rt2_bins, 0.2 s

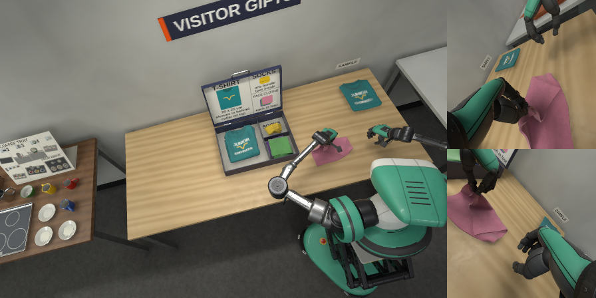R 456 -174 929, 1 0 -100, 97 24 1, 29, tips 15 25 124, 20 69 125, 4 69 125, -13 69 122, -28 71 109. L 518 44 909, 3 -6 -100, -54 84 -7, 0, tips 14 -38 125, 21 -49 125, 5 -50 126, -13 -47 122, -28 -49 109. Base. Camera -97 583 2270, 48 4 -87, -21 -96 -16

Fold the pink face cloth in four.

0 128 128 128 128 128 128 179 128 128 128 128 128 128 128 128 128 128 128 128 128 128 128 123 127 121 126 125 123 255 128 128 128 128 128 128 128 128 128 128 128 128 128 128 128 128 128 128
